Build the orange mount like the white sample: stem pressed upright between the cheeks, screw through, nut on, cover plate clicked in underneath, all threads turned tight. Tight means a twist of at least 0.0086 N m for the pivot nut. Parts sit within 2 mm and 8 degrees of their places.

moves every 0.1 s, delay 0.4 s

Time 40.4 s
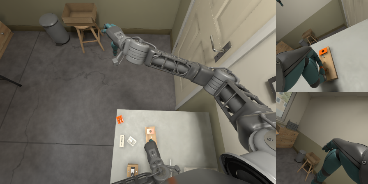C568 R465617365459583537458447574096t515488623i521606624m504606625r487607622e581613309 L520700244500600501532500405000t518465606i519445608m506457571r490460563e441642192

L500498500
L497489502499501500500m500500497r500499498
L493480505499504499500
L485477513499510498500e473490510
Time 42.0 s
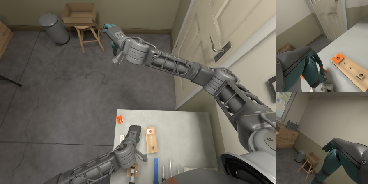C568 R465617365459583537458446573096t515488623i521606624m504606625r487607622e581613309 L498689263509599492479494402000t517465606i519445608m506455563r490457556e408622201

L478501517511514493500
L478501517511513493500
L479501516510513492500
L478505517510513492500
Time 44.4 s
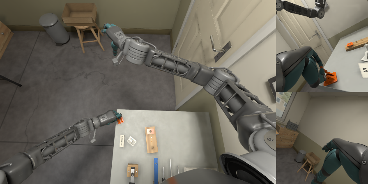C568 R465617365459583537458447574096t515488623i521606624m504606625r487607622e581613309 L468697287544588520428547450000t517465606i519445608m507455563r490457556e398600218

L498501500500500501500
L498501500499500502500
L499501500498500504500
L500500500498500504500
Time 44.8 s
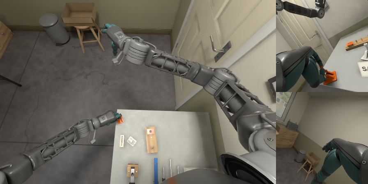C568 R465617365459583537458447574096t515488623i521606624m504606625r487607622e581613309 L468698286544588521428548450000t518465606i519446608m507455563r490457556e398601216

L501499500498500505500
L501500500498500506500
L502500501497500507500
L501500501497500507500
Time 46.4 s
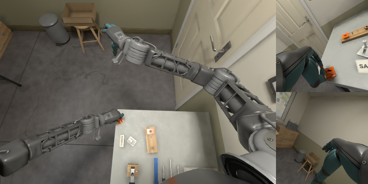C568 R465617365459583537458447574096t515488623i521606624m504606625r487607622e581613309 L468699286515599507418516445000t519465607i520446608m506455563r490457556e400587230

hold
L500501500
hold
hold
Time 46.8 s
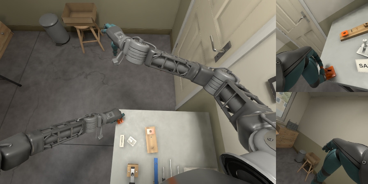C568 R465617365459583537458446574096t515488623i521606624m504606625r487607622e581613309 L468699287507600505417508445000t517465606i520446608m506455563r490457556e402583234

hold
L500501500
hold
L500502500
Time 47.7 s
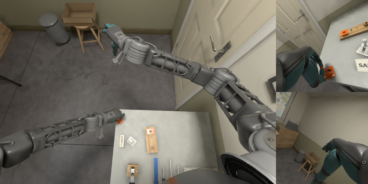C568 R465617365459583537458447574096t515488623i521606624m504606625r487607622e581613309 L468700286506600503417507445000t517465606i520446608m507455563r490457556e403583236

hold
L500502499t502495498i500504498
hold
hold
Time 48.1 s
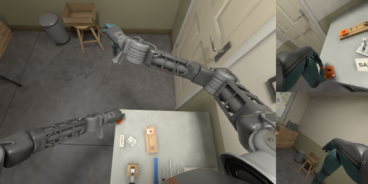C568 R465617365459583537458447574096t515488623i521606624m504606625r487607622e581613309 L468700287506600503417507445000t517465606i520446608m507455563r490457556e403583236

hold
Lt500498499i500502499
Lt499500500i500501500
Lt500502500i500498500
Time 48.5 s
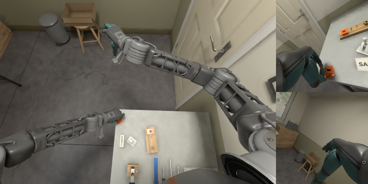C568 R465617365459583537458446574096t515488623i521606624m504606625r487607622e581613309 L468701287506600503417507445000t518465606i519446608m507455563r490457556e404584236

Lt501504500i500496500
Lt500510500i499487499m500501503r500501502
Lt499511500i498486499m500500506r500501505
Lt499506500i499491500m500501507r500501505
Lt499501500m500500506r500501505
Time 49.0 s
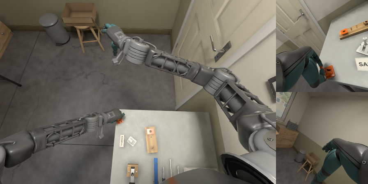C568 R465617365459583537458447574096t515488623i521606624m504606625r487607622e581613309 L468701287506600503417507445002t518467606i519444608m507455563r490457556e404584236

Lm500500505r500501504
Lr500502504
hold
hold
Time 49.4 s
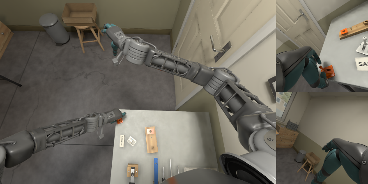C568 R465617365459583537458447574096t515488623i521606624m504606625r487607622e581613309 L468701287506600503417507445018t517477606i517430607m507457570r490458561e404584236

L501487500t500504500i499496500r500500501
L503476499502501498500t498512507i497486509
L508475498505502492500t499517514i498476517
L514481495507504486500t499525516i499470513
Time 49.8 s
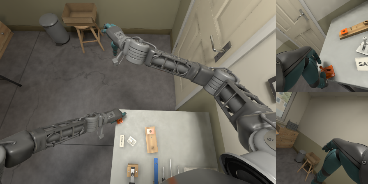C568 R465617365459583537458447574096t515488623i521606624m504606625r487607622e581613309 L468701287506600503417507445018t517476606i517430608m507456574r490460565e404584236

L517485495509504484500t502524509
L516486496509504484500t501517502
L513488496508504486500t499507500
L511490497507503488500t498503499
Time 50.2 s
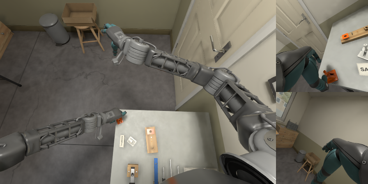C568 R465617366459583537458446573096t515488623i521606624m504606625r487607622e581613309 L470693286511599507417513446037t516487614i514414619m507456574r490460566e400581232

L508494498505502492500
L505496499503501495500
L502498500
hold
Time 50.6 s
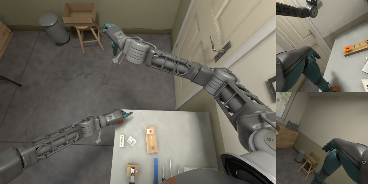C568 R465617365459583537458447574096t515488623i521606624m504606625r487607622e581613309 L477687285533593518419537454071t516512623i515394624m507456574r490460566e395590221

L500500500500500499500
hold
L500500500
hold
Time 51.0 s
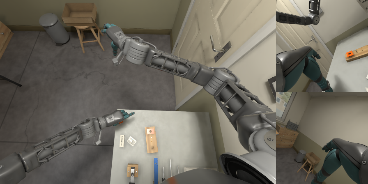C568 R465617365459583537458447574096t515488623i521606624m504606625r487607622e581613309 L480685284540589522422546458072t515513623i515394624m507456574r490460566e395594217

Lt517490503i502493497m499500507r500500501
Lt548462497i505480490m498490532r500501516
Lt559431479i508471482m497447550r497475547
Lt535413459i509469476m498403527r493423546
Lt492421456i507480482m500405492r493403515
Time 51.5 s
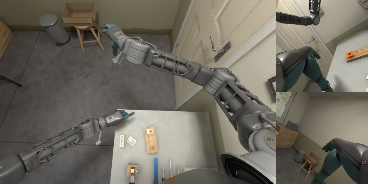C568 R465617365459583537458447574096t515488623i521606624m504606625r487607622e581613309 L480685284541588522422547458072t515513623i515394624m507456574r490460566e395595217

Lt477452472r496428485
Lm501483485r499471483
Lt491494497m500496495r500490491
L500501500r500494494
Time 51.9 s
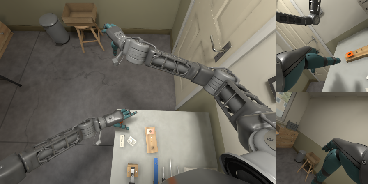C568 R465617365459583537458447574096t515488623i521606624m504606625r487607622e581613309 L480685284541588522422547458045t580445603i523368609m503402627r487432617e395595217

L501509500
L501519500
L501530500t500500499
L500535500
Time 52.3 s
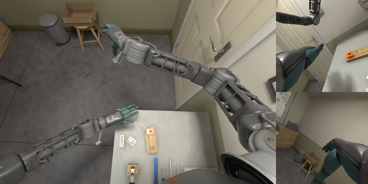C568 R465617365459583537458447574096t515488623i521606624m504606625r487607622e581613309 L480685284541588522422547458028t557397575i526360602m504348603r483359602e395595217

L500534500
L500528500
L500520501
L500513500
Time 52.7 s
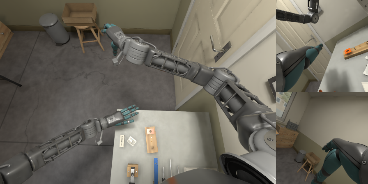C568 R465617365459583537458447574096t515488623i521606624m504606625r487607622e581613309 L480692284541588522422547458028t555396575i526360602m504347602r483356598e398600218

L500506500
hold
Lt500499500
L500500500
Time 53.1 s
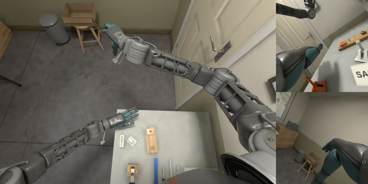C568 R465617365459583537458447574096t515488623i521606624m504606625r487607622e581613309 L480705284541588522422547458028t555397574i526360602m504347602r483356598e404609218

L500502500
L499513500
L498523500t501500500
L499518500
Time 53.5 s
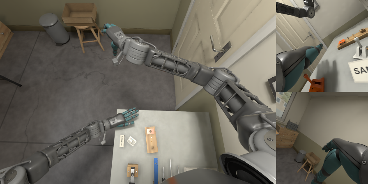C568 R465617365459583537458446574096t515488623i521606624m504606625r487607622e581613309 L480706284541588522422547458028t555396574i526360601m504347602r483356598e404609218

hold
Lt499500500
hold
Lt499500500
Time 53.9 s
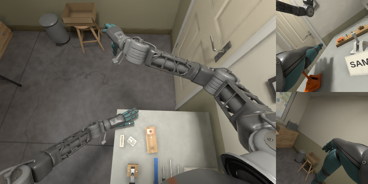C568 R465617365459583537458447574096t515488623i521606624m504606625r487607622e581613309 L480711284541588522422547458028t556396574i526360601m504347602r483356598e407612219

L500501500
L500502500t498499500
L500502500t499499500
L500502500t501500500
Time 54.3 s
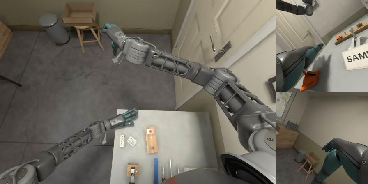C568 R465617365459583537458446574096t515488623i521606624m504606625r487607622e581613309 L480713284541588522422547458028t557397574i526360601m504347602r483356598e408613219

L500502500
L500502500i500497496
L500502500
L500503500
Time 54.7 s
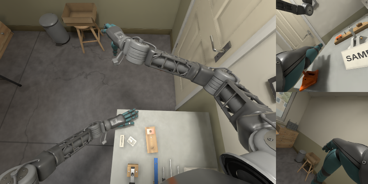C568 R465617365459583537458447574096t515488623i521606624m504606625r487607622e581613309 L480713284541588522422547458028t555396574i526360601m504347602r483356598e409614219

L500503500
L501502500
L500502500
L500503500
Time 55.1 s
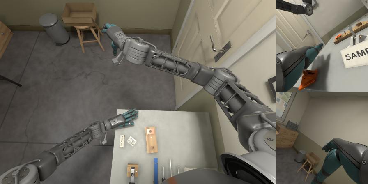C568 R465617365459583537458447574096t515488623i521606624m504606625r487607622e581613309 L480714284541588522422547458028t557396574i526360601m504347602r483356598e409614219

L500500500
hold
L500500499
hold
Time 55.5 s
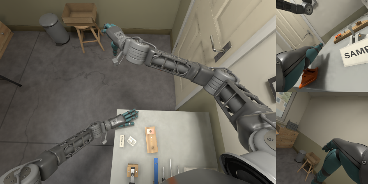C568 R465617365459583537458446574096t515488623i521606624m504606625r487607622e581613309 L480715285541588522422547458028t557396574i526360601m504347602r483356598e410615219

hold
hold
L500501500
L500503499
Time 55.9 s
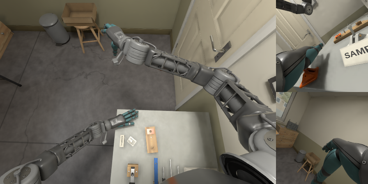C568 R465617365459583537458447574096t515488623i521606624m504606625r487607622e581613309 L480715284541589522422546458028t557396574i526360601m504347602r483356598e410615219

L500504499
L500505499
L500506498
hold
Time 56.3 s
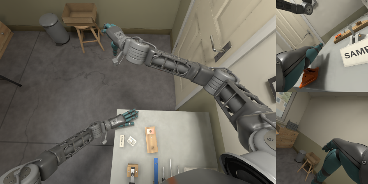C568 R465617365459583537458447574096t515488623i521606624m504606625r487607622e581613309 L480715284541589522422547458028t557396574i526360601m504347602r483356598e410615219

hold
L500506497
hold
hold
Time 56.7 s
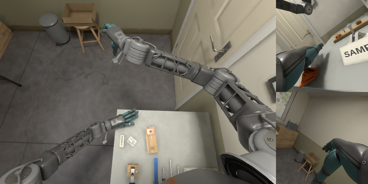C568 R465617366459583537458446573096t515488623i521606624m504606625r487607622e581613309 L480716285541589522422546458028t557396574i526360601m504347602r483356598e411615219

L500506497
hold
hold
L500497497
L500486497
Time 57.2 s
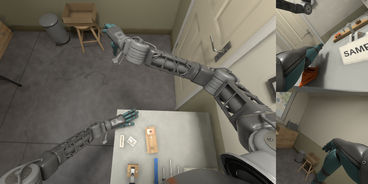C568 R465617366459583537458446573096t515488623i521606624m504606625r487607622e582613309 L480716285540589522421546459028t557396574i526360601m504347602r483356598e410615219

L500473499
L499463501
L499460500
L499461499
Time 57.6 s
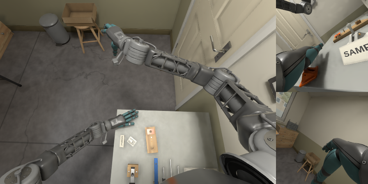C568 R465617366459583537458446573096t515488623i521606624m504606625r487607622e581613309 L479715284540589522421546458028t557396574i526360601m504347602r483356598e410615219

L500466499
L500473500
L500485500
L500495500
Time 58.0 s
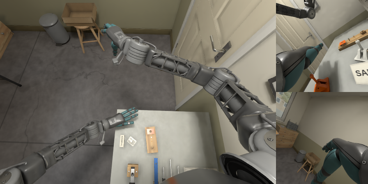C568 R465617365459583537458446573096t515488623i521606624m504606625r487607622e581613309 L479701284541589522422546458028t557396574i526360601m504347602r483356598e401606217

hold
hold
hold
Lt509506503i498501501m500507507r500501501
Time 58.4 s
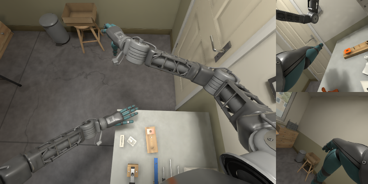C568 R465617365459583537458446573096t515488623i521606624m504606625r487607622e581613309 L479690284541588522422547458028t557396574i526360601m504347602r483356598e396599216

Lt521529518i494512511m499545524r501520515
Lt515558536i491525518m500591508r504573519
Lt484581544i492529517m502594468r507597484
Lt440587530i495521511m503557449r506572454
Lt444559513r504529455
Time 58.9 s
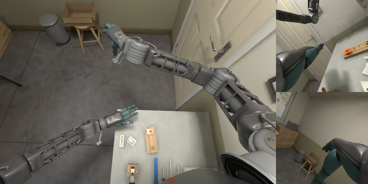C568 R465617365459583537458447574096t515488623i521606624m504606625r487607622e581613309 L479690284541588522422547458028t562400576i525362603m504353608r483357599e396599216

Lt467530499r501505480
Lt491510497r500501493
L502500499t496494500i500506502m500500499r500500496
L510503495503501501500t497485500i500512502
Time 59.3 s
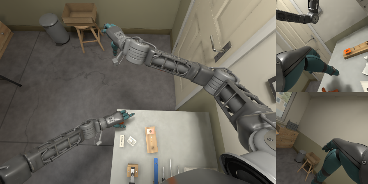C568 R465617365459583537458447574096t515488623i521606624m504606625r487607622e581613309 L479690284541588522422547458063t527502626i515393623m506456577r490459574e396599216

L521506489505502503500t498485496i500514501
L533510481508503504500t499488491i500512496
L540513477510504505500t500488484i500510489
L544515474511505506500t501489487i501512483
